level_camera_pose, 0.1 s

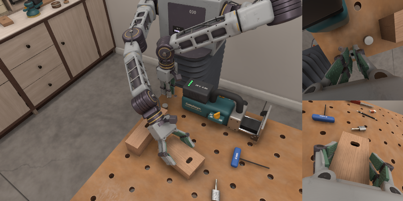R 41 701 411, 51 63 -58, -73 -4 -68, 90. L 16 683 732, 0 100 -1, -61 -1 -79, 13. Camera 741, -7 71 70, 100 9 0
R510675353551563442427496432090 L504671433500600499439499421013

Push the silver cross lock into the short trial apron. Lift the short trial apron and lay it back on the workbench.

R511669355552563442427497431081 L504662433500600500439499421000
